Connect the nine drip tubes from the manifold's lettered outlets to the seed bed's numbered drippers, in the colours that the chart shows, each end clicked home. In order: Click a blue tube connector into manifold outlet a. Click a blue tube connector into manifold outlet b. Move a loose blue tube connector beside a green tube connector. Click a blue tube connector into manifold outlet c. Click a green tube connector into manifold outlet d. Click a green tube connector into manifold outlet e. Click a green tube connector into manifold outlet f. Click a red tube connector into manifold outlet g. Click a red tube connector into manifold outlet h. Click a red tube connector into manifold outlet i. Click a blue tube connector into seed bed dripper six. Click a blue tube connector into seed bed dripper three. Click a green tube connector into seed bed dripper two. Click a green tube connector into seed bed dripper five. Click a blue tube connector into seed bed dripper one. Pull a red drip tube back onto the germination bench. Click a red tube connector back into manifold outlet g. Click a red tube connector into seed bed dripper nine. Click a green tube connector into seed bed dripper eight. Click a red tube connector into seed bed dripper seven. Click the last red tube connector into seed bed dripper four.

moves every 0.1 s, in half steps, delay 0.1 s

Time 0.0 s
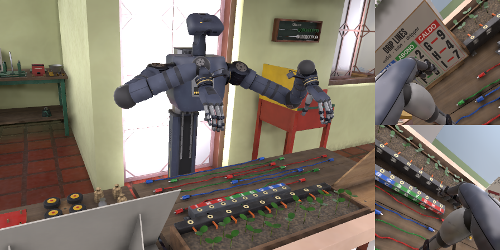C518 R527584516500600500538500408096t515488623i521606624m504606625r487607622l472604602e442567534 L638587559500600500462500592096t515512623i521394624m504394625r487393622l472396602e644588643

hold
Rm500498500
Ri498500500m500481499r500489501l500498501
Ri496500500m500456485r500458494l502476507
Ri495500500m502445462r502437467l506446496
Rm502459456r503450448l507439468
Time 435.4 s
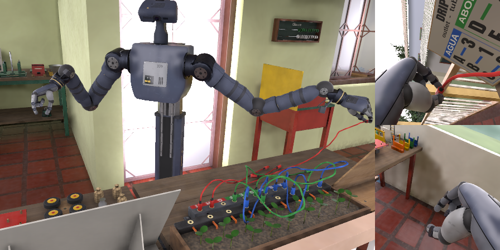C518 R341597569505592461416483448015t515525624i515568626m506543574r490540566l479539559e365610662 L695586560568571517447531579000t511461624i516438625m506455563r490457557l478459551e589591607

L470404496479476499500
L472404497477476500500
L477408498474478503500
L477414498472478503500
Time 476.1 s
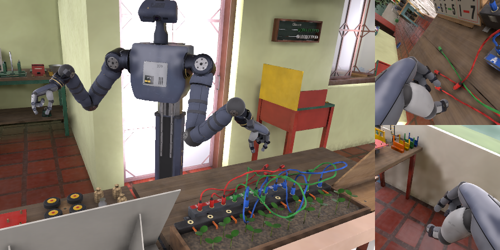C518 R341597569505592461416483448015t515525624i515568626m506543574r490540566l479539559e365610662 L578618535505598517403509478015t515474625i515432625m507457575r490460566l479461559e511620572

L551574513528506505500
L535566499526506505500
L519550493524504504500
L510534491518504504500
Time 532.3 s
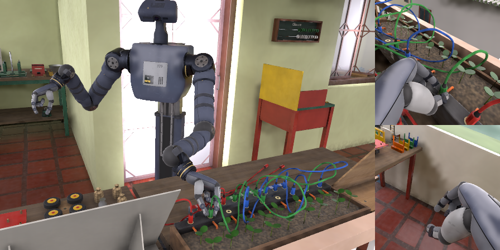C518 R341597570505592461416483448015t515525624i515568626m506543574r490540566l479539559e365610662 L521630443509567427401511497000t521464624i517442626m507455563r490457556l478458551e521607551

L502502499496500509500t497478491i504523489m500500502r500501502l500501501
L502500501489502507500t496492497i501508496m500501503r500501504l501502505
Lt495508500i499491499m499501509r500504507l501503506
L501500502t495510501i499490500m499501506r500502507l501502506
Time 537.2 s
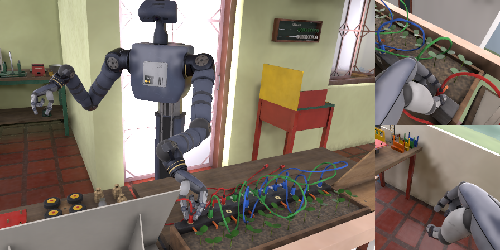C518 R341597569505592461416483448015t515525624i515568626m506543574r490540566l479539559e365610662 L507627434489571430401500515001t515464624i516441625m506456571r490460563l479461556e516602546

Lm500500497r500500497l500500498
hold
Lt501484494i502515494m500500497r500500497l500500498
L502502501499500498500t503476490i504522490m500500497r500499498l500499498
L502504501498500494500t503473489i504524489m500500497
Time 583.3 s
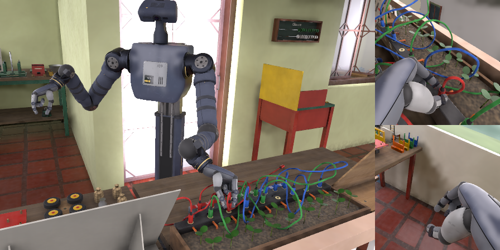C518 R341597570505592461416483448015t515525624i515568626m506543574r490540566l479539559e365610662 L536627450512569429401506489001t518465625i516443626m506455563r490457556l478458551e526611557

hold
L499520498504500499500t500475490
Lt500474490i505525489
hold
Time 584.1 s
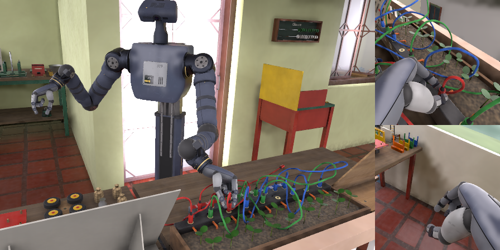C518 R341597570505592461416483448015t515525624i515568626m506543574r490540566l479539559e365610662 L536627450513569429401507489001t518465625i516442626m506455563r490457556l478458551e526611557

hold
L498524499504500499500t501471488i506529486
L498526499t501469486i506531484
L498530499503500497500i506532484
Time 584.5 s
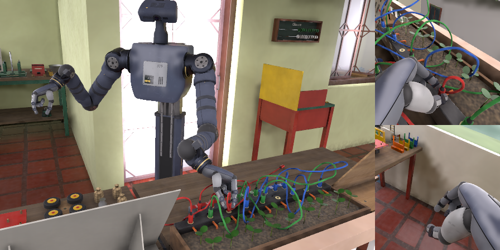C518 R341597570505592461416483448015t515525624i515568626m506543574r490540566l479539559e365610662 L536627450514569429401508489000t518464625i516442626m506455563r490457556l478458551e526611557

L498528499503500495500t501469486
L498526501
hold
hold
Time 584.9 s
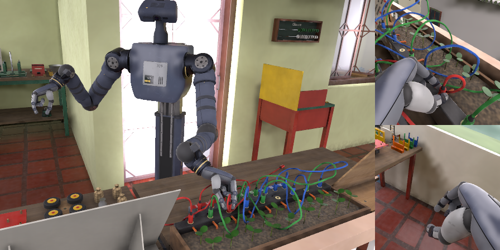C518 R341597570505592461416483448015t515525624i515568626m506543574r490540566l479539559e365610662 L536628450515568429401511489000t519464625i517442626m506455563r490457556l478458551e525611557

L500514500504500507500
L499504498505500511500
L499500498503500510500t499478491i504524489m500500502r500501502l501501502
L498496499502500508500t498491497i501510496m500500504r500501504l500501503
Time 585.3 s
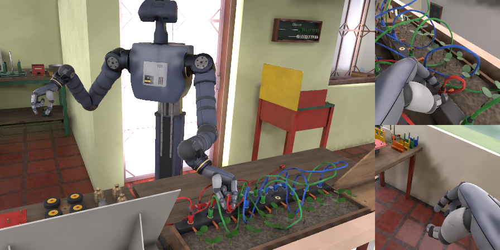C518 R341597570505592461416483448015t515525624i515568626m506543574r490540566l479539559e365610662 L536628449512570430401506489000t518464625i516442626m506455563r490457556l478458551e525611557

Lt498509500i500492499m500501509r500502508l501502507
Lt498511500i500490499l500501504
Lt498512500i499490499
L500498500498500501500t499506499i499492499m500500502r500500502l500500502
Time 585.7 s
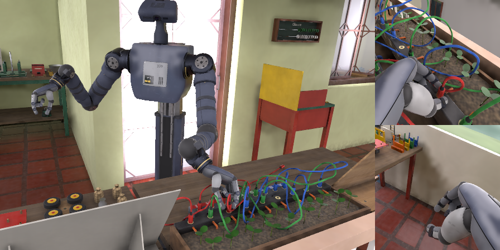C518 R341597569505592461416483448015t515525624i515568626m506543574r490540566l479539559e365610662 L535628449510571430401504489012t515472625i516434625m507457572r490460564l478460557e525611557

Lt500501500m500500502r500500502
hold
Lt500499500
Lt500499500i499500501l500501501
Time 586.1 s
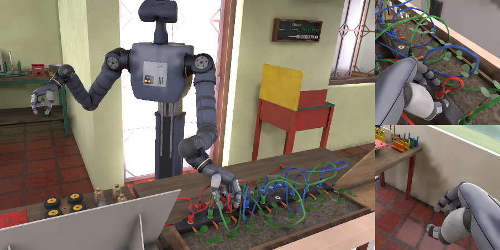C518 R341597569505592461416483448015t515525624i515568626m506543574r490540566l479539559e365610662 L535628449510570430401503489017t515475625i515429624m507457574r490460566l478460558e525611557

Li499501501
Li499502501
L501498502l501500500
L502484506i500502500
L501468512502500499500i500502500
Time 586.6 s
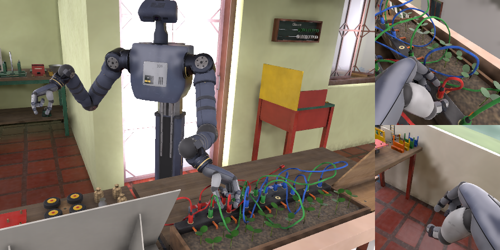C518 R341597569505592461416483448015t515525624i515568626m506543574r490540566l479539559e365610662 L535627450510570430401503489016t515474624i514430626m507457574r490460566l479461559e525611557

L504446522508504498500e518498497
L511430532515506494500i501501500
L521420548523508492500
L530420560527510491500
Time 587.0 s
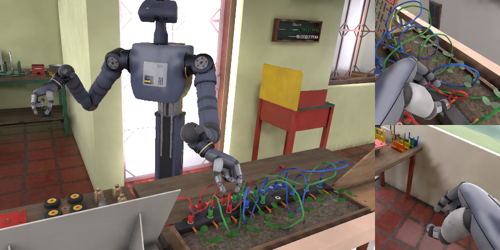C518 R341597569505592461416483448015t515525624i515568626m506543574r490540566l479539559e365610662 L537614456510575435401507492015t515474625i515432626m507457574r490460566l479461559e528611557

L541430570528512488500
L547440576528512488500
L552450579528512490500e535502514
L557460582530510490500e511510520
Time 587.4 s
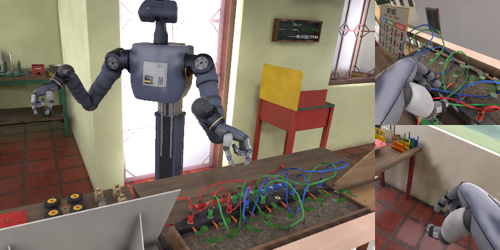C518 R341597569505592461416483448015t515525624i515568626m506543574r490540566l479539559e365610662 L546600472512586451401516503015t515474625i515432626m507457574r490460566l479461559e537610558

L559470584530510488500e496516524
L560480586530510488500e492520525
L562486587530510490500e490522525
L566492586528510490500e487520528
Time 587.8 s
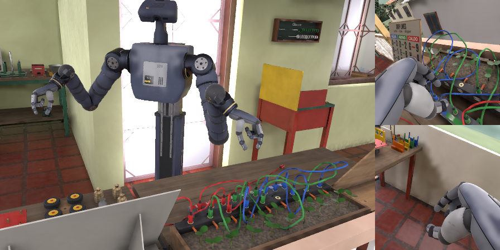C518 R341597570505592461416483448015t515525624i515568626m506543574r490540566l479539559e365610662 L559594491516594469404521516015t515474625i515432626m507457574r490460566l479461559e538613563

L566500586528510488500e483520531
L566506586530510488500e481522530
L566512584530510488500e479520530
L566516584530510488500e480520534
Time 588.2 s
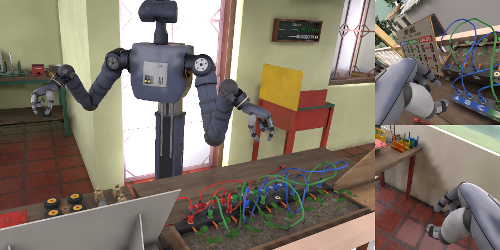C518 R341597570505592461416483448015t515525624i515568626m506543574r490540566l479539559e365610662 L574594511521597488407524528015t515474625i515432626m507457574r490460566l479461559e535618569

L565522582530512488500e486520539
L565528582530510488500e498520548
L563534581528510488500
L562540577528510488500
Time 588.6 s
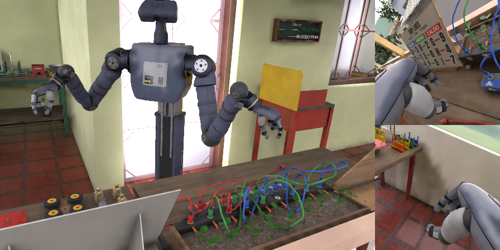C518 R341597569505592461416483448015t515525624i515568626m506543574r490540566l479539559e365610662 L589599530529595507412524541015t515474625i515432626m507457574r490460566l479461559e532622578

L559548575528510488500e536516598
L556554572528510488500e533512607
L555562568528512488500
L550572563528512490500
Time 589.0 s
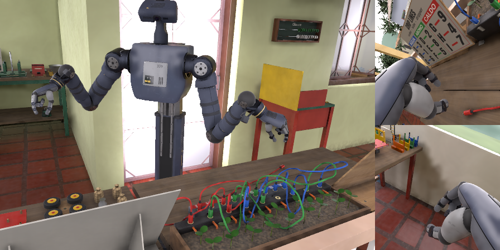C518 R341597570505592461416483448015t515525624i515568626m506543574r490540566l479539559e365610662 L602610547538589525418521553015t515474625i515432626m507457574r490460566l479461559e539625598

L543582553528510490500e509492605
L534588543526510489500e534476613
L524584529526512489500e549466599
L513574517526512489500e549466568
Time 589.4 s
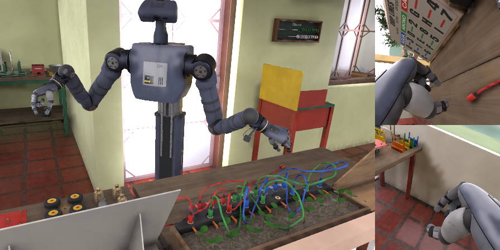C518 R341597569505592461416483448015t515525624i515568626m506543574r490540566l479539559e365610662 L611628558548579539424514564015t515474625i515432626m507457574r490460566l479461559e543623622

L504556507523510492500e532478535
L501538502517506493500e513492511
L499518498510504497500
L500506500504502499500
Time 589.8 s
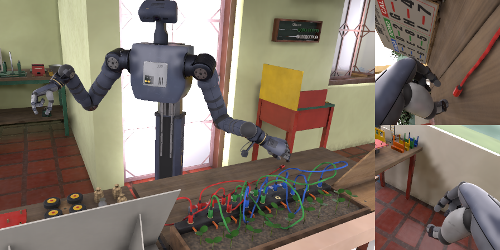C518 R341597569505592461416483448015t515525624i515568626m506543574r490540566l479539559e365610662 L613639560555569548429508570015t515474625i515432626m507457574r490460566l479461559e550618631

hold
hold
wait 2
L500498500
L498498501
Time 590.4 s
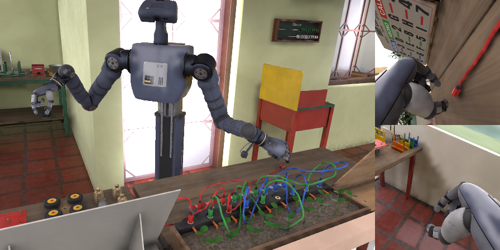C518 R341597569505592461416483448015t515525624i515568626m506543574r490540566l479539559e365610662 L613639560555568548430508571015t515474625i515432626m507457574r490460566l479461559e550618631

hold
L499500498
hold
hold
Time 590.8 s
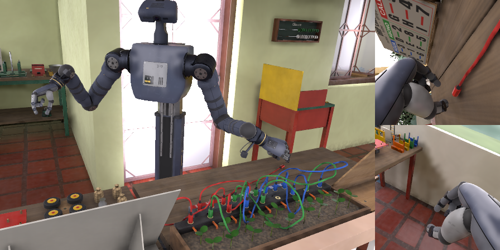C518 R341597569505592461416483448015t515525624i515568626m506543574r490540566l479539559e365610662 L613639560555568548430508571015t515474625i515432626m507457574r490460566l479461559e550618631

L501520502
L499538502
L498540501
L500532500
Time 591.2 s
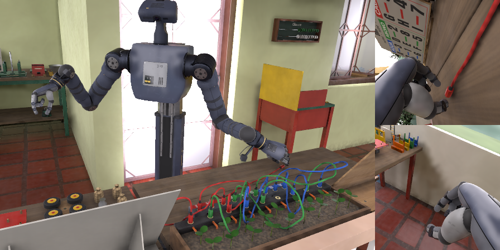C518 R341597570505592461416483448015t515525624i515568626m506543574r490540566l479539559e365610662 L612644560555568548430507571015t515474625i515432626m507457574r490460566l479461559e549619632

L500524500e503496505
L500520500e512492505
Le510494506
Lt505496500i500505500
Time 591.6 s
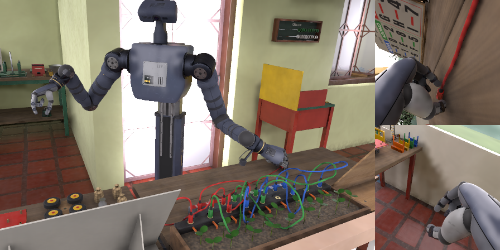C518 R341597570505592461416483448015t515525624i515568626m506543574r490540566l479539559e365610662 L612648560556568548430508571015t511474624i515432626m507457574r490460566l479461559e549618632

Lt505495500
Li500506500
Lt505494500i501507499
Li501508499
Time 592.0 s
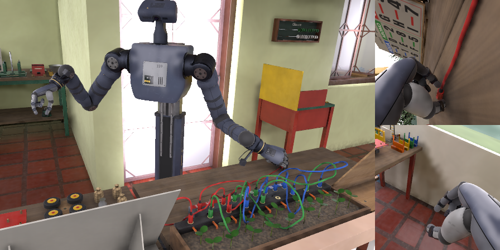C518 R341597570505592461416483448015t515525624i515568626m506543574r490540566l479539559e365610662 L612648560556568548430508571012t510472624i515434626m507457574r490460566l479461559e550618632

Lt504495500i501508499
L501512502t504495500i501508499
Lt504495500i501508499
Lt504495500i501509499
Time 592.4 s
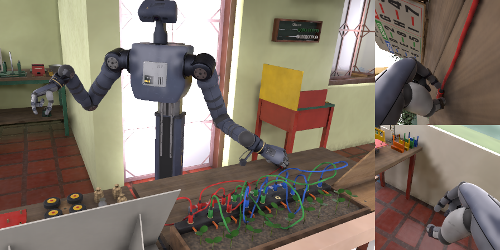C518 R341597570505592461416483448015t515525624i515568626m506543574r490540566l479539559e365610662 L613648560556568548430509571007t511469624i515437626m507457574r490460566l479461559e550618632

Lt504494500i501510499
Lt504494500i502511499
Lt504494500i502511498
Lt504496499i502511497
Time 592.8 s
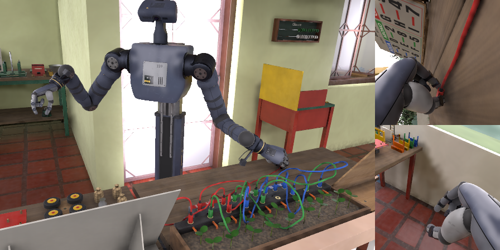C518 R341597570505592461416483448015t515525624i515568626m506543574r490540566l479539559e365610662 L612648560556568547430509571002t512465625i515439628m507457574r490460566l479461559e550618632

Lt504492497i502515495m500500498r500500498l500500499
Lt505487495i504520493m500500497r500500497l500500497
Lm500500497
Lt504487496i504520493m500500497r500500497l501500497
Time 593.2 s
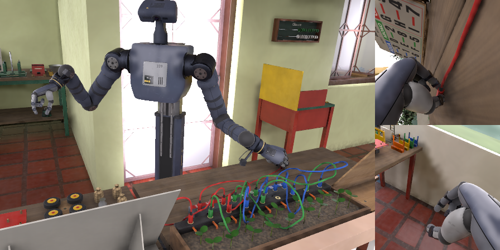C518 R341597570505592461416483448015t515525624i515568626m506543574r490540566l479539559e365610662 L613648560557567547430509571000t513463624i515440627m507456572r490460564l479461557e550618632

Lt503488496m500500497r500500497
Lt502488496m500500497l501499498
Lm500500497r500500497l500500498
hold
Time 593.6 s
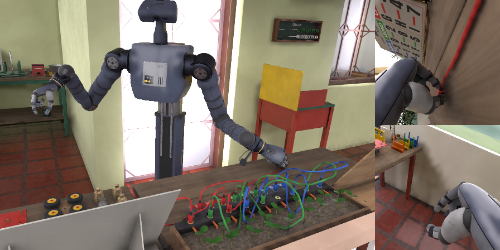C518 R341597570505592461416483448015t515525624i515568626m506543574r490540566l479539559e365610662 L613647560557567547430510571000t513463624i516440627m507456568r490460561l479460555e550618632

Lm500500497r500499497l500500498
L497512505
L497508505m500500497l500499498
L499504502i502521493m500499498r499499498
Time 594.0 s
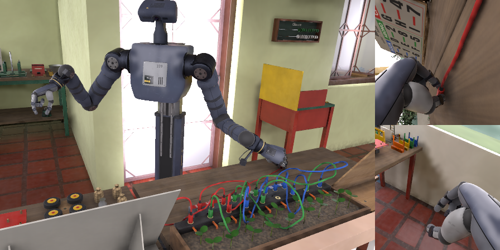C518 R341597570505592461416483448015t515525624i515568626m506543574r490540566l479539559e365610662 L613647560557567547430509571000t513463624i517440627m507456565r491459558l479460552e550618632

L499502502
hold
Lt503489497i503516495m500499499r500498499l500499500
Lt502492498i502512496
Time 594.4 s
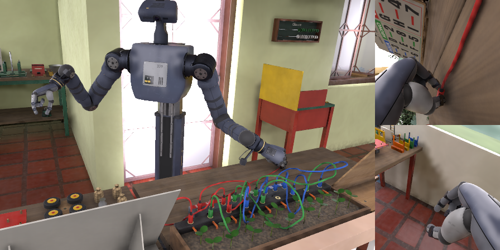C518 R341597569505592461416483448015t515525624i515568626m506543574r490540566l479539559e365610662 L613647560556568548430508571001t513465624i516442627m507455563r490458556l478459551e550618632

Lt502493499i502510497m500500501r500499501
Lt501494498m500501502r500501502l501500501
Li501508498m500501503r500501503l501501502
Lt502493498m500501503l501501503
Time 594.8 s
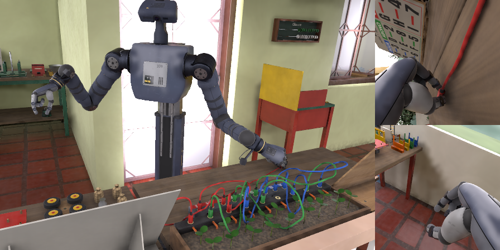C518 R341597569505592461416483448015t515525624i515568626m506543574r490540566l479539559e365610662 L613647560555568548430508571003t513466625i516442627m507455564r490458557l479459552e550618632

Lr500501502l500501502
Lm500500502
hold
Lr500500501
Lt502492498m500500501l501500501
Lt502491498i502509497
Lt502490498m500500499r500500499
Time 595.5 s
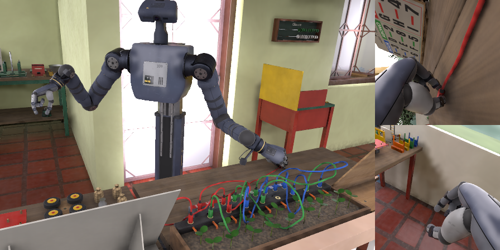C518 R341597569505592461416483448015t515525624i515568626m506543574r490540566l479539559e365610662 L612647560555568548430508571002t513467625i516442627m507456568r490459560l479460555e550618632

Ll500500499
Lt501489497i501511497m500500498
Lt501488496i501512496m500500498r500499498l500499498
Lt501489497i501511497m500500498
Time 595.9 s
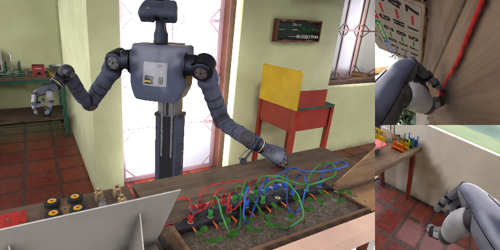C518 R341597570505592461416483448015t515525624i515568626m506543574r490540566l479539559e365610662 L612647560555568548430508571002t513466625i516442627m507456566r490459559l479460554e550618632

Lt502493498i502509497
L500504500t502494499m500500501
L500508500m500500502r500501501l500501501
L500512500i501508498r500501502
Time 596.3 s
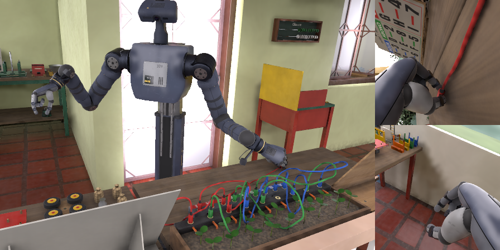C518 R341597570505592461416483448015t515525624i515568626m506543574r490540566l479539559e365610662 L613647560556568548430508571002t513466625i516442627m507456566r490458558l479459553e550618632

L498514501t502493498l500501502
Lm500500501
Lt502494498i501507498
Lm500500502r500500501l501500501
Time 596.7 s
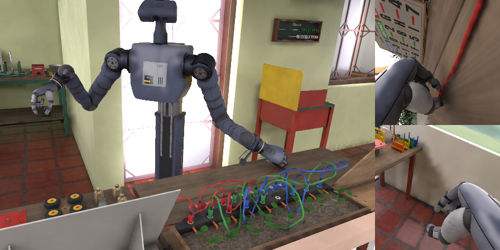C518 R341597570505592461416483448015t515525624i515568626m506543574r490540566l479539559e365610662 L612647560556568548430509571002t512466625i516442627m507456567r490459560l478460555e549618632

Lt502495499
Lt502492498i501508498m500501502r500500502
Lt503487496i502512496m500501500r499500500
Lt504483495i503516495m500500498r499499498l500499498
Lt503483495i503517494m500500497
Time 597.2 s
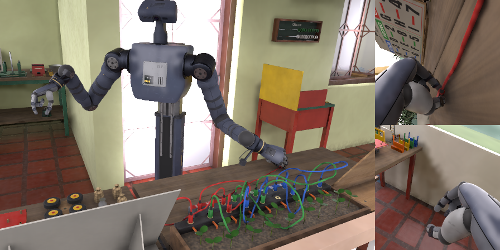C518 R341597570505592461416483448015t515525624i515568626m506543574r490540566l479539559e365610662 L612647560556568548430509571002t512466624i516442627m507457569r490459562l479460556e549618632

Lt503485495m500500497r500499497
Lm500500497r500499497l500499498
hold
L500510500
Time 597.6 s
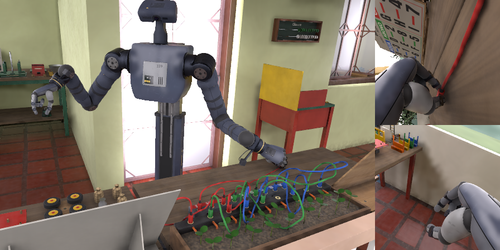C518 R341597570505592461416483448015t515525624i515568626m506543574r490540566l479539559e365610662 L612647560556567548430509571001t512465624i516442627m507456566r490458558l478459553e549618632

L500498500501504504500t503484495i503518494m500499498r500500499l500500499
L498482499501508504500
L497452495499512502500t503486496i503516495
L496428491497514503500t503490497i502511496r500499499
